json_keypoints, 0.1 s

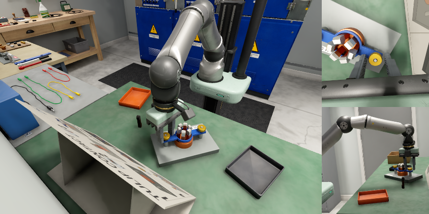R 686 113 74, 0 1 -100, 99 -17 0, 38. Camera 993 332 486, -63 -48 -62, -59 80 -2
{"arm": {"points": [685.5, 112.6, 194.3, 657.0, 118.2, 74.3, 714.1, 108.4, 74.3]}}

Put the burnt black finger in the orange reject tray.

{"arm": {"points": [685.5, 112.7, 202.3, 657.0, 118.1, 82.3, 714.1, 108.5, 82.3]}}
